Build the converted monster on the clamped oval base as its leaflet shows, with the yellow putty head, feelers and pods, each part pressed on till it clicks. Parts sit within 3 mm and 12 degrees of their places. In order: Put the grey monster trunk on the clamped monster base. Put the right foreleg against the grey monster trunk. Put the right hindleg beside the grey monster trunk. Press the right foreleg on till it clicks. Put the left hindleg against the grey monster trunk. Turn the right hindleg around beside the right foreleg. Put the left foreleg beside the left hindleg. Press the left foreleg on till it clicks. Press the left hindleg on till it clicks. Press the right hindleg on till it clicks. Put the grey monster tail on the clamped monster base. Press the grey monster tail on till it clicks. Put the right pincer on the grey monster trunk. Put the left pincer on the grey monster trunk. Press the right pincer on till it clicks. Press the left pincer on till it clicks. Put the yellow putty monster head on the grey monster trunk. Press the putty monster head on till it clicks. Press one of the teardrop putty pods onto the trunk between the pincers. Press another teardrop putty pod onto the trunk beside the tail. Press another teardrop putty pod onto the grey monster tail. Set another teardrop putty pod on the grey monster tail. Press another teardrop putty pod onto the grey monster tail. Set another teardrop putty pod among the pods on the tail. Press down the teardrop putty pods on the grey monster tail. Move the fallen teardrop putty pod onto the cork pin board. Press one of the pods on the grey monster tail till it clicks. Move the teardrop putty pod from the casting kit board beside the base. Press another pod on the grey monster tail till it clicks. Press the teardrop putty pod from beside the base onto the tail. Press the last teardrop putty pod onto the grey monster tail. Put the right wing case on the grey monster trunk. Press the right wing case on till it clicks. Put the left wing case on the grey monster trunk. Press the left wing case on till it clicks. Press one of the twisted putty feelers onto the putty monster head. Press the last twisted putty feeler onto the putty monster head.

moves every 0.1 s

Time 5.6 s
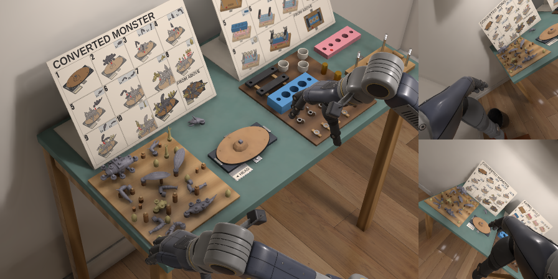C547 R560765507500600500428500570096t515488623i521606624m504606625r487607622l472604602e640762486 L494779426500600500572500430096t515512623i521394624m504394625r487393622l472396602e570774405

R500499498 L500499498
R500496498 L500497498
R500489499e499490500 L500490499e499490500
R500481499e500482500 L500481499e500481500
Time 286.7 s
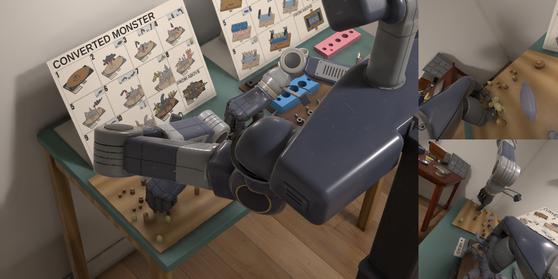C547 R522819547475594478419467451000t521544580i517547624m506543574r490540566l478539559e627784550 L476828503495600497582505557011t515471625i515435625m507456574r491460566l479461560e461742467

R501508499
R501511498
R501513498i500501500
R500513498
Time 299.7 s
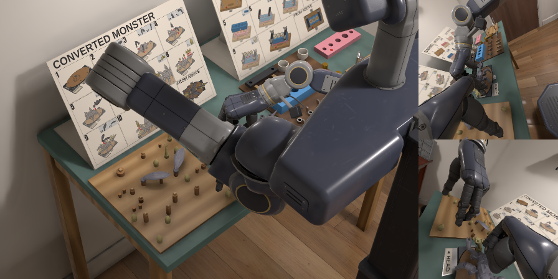C547 R516816547469594487408467481000t521544580i518547624m506543574r490540566l478539559e630788543 L515811515500600499459499409093t515509624i520398625m505405626r490460566l478460559e466696468

Lm501483500
Li503497499m501492499
hold
hold
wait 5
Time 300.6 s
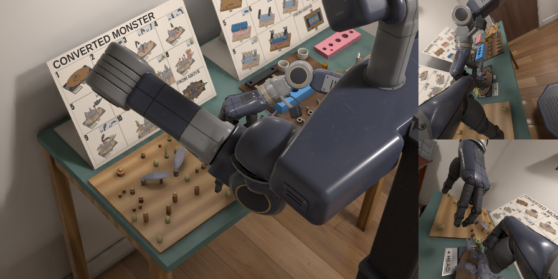C547 R516816547469594487408467481000t521544580i518547624m506543574r490540566l478539559e630787543 L516811515500600499459499409096t515512623i524397625m506393625r490460566l478460559e466696468

R501504499499501500500 Lt500486501i500508500m500509500
R501507499 Lt500483501i500511500m500512500
R501507500 Lt500484501i500511500m500512500
R501506499 Lt500486500i500510499m500512500
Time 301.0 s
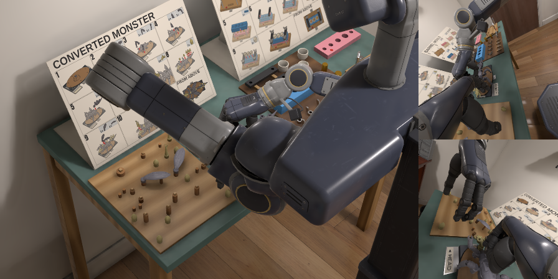C547 R516819547469594487407467482000t521544580i518547624m506543574r490540566l478539559e630788542 L516811515500600499459499409076t515496624i524407625m506405625r490460566l478460559e466696468

R501506499 L501500499t500486500i500512500m500512500
R501507499 Lt500487500i500512500m500512500
R501509499 L500501499t500489500i500513500m500512500
R501512499 Lt500491500i500512500m500512500
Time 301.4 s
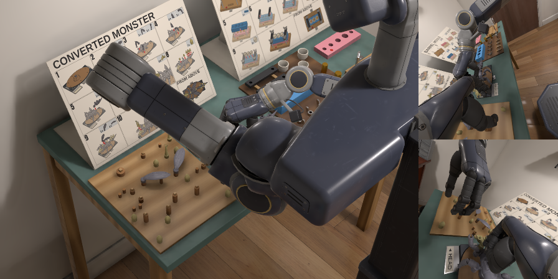C547 R516819547468594487408465482000t521544580i517548625m506543574r490540566l478539559e630788541 L516811515500600499459499409046t515481624i524422625m506419625r490460566l478460559e466696468

R500516499i499500500 L500501500t500492500i500512500m500512500
R500518499 L500501500t500492500i500512500m500512500
R499519500 L499502500t500493500i500505500m500510500
L499502501t500497500i500504500m500505500
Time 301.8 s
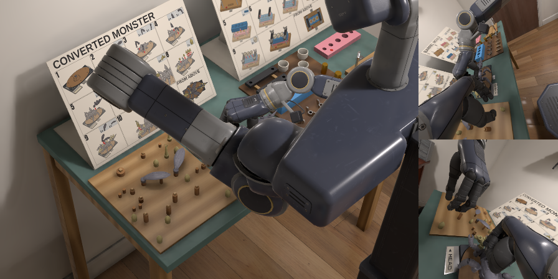C547 R516820547466593486408464483000t521544580i517548625m506543574r490540566l478539559e630789541 L516811515500600499459499409022t515471624i524436625m506434625r490460566l478460559e465697468

R498519499 L499502501i500501500m500501500
R499519498 L499502501t501490497i499507498m500505498r500500499l501500499
R501519497 L498503500t500498500i500501500m500502500r500500501l501501500
R502519498 L498503500t501490497i499505498m500505498r500500499
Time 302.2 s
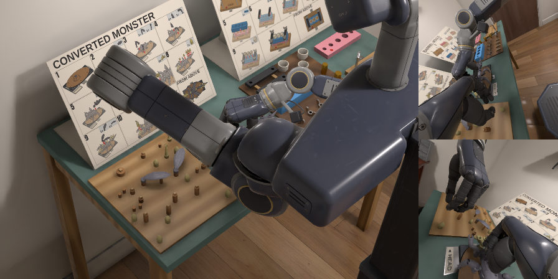C547 R516820547466593486408464483000t521544580i517548625m506543574r490540566l478539559e630789540 L516812515500600499459499409011t515465623i523440624m506439624r490460566l479461559e465698469

R501519499 L499503500t500504501i501497501m500499501r500500501
R501518500 L499503500
R500518501 L499504501i501497501
L499505501
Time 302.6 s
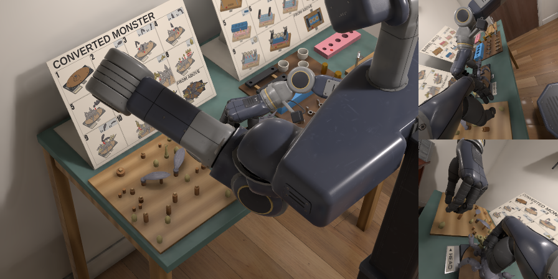C547 R517820547466593486408464483000t521544580i517549625m506543574r490540566l478539559e630789540 L516814515500600499459499409015t515468624i524438625m506438625r490460566l479461559e465700469

R500518500 L499507501
L499508500
Ri500498499 L499509500
L499509500499499500500
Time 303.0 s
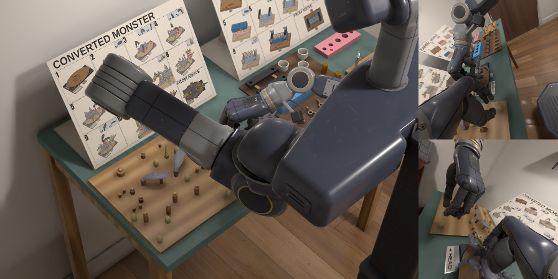C547 R517820548466593486408464483000t521544580i517550625m506543574r490540566l478539559e630789540 L516817515500600499459499409016t515469624i524438625m506438625r490460566l479461559e464704470

L499509501
Ri501494498 L500509501
Ri500497499 L500507499
Ri500496499 L500506499e496509498
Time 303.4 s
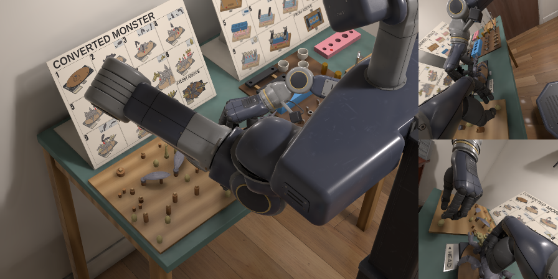C547 R516821548467593486408465483000t521544580i517548625m506543574r490540566l478539559e630789540 L516821515500600498460498408016t515469624i524438625m506438625r490460566l479461559e463707471

L500506499e496510497
L500506499
Ri500498499
hold
